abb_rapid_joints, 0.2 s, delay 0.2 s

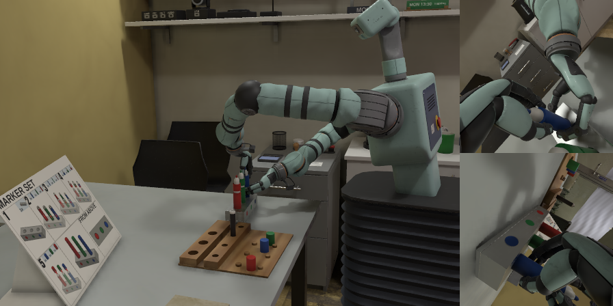R joints 63 36 -81 97 -21 -29 23, 542 53 67, 91 22 -34, -24 97 0, 23, tips 13 20 105, 20 56 106, 6 55 106. L joints 104 46 -109 84 -47 36 113, 545 52 114, 0 0 -100, -11 99 0, 21, tips 12 -20 105, 21 -54 106, 5 -55 106. Torso joints 195. Base. Camera -231 1541 610, 48 -85 -24, -88 -48 -3
T_ROB_R: MoveAbsJ [63.5,35.6,-80.8,97.3,-20.6,-29.2,23.5], vmax, fine, tool0;
T_ROB_R: g_MoveTo 23.3;
T_ROB_R: Set_thumb [13.1,19.8,104.6];
T_ROB_R: Set_index [19.9,56.2,105.9];
T_ROB_R: Set_middle [5.5,55.4,105.9];
T_ROB_L: MoveAbsJ [103.8,46.0,-109.3,84.5,-47.2,35.9,113.3], vmax, fine, tool0;
T_ROB_L: g_MoveTo 21.5;
T_ROB_L: Set_thumb [12.4,-20.4,105.2];
T_ROB_L: Set_index [20.7,-54.2,106.2];
T_ROB_L: Set_middle [5.2,-54.6,106.2];
Set_torso [195.4];
Set_base [0.0,0.0,0.0];

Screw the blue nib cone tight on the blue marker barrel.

T_ROB_R: MoveAbsJ [63.4,35.6,-80.8,97.2,-20.8,-29.0,23.5], vmax, fine, tool0;
T_ROB_R: g_MoveTo 5.0;
T_ROB_R: Set_thumb [14.5,37.7,99.4];
T_ROB_R: Set_index [18.6,45.2,102.6];
T_ROB_R: Set_middle [4.6,45.9,101.9];
T_ROB_L: MoveAbsJ [103.8,45.9,-109.4,84.4,-47.2,35.8,113.3], vmax, fine, tool0;
T_ROB_L: g_MoveTo 2.9;
T_ROB_L: Set_thumb [15.4,-47.6,95.6];
T_ROB_L: Set_index [18.2,-40.6,101.7];
T_ROB_L: Set_middle [4.3,-43.6,100.6];
Set_base [0.0,-0.1,0.0];
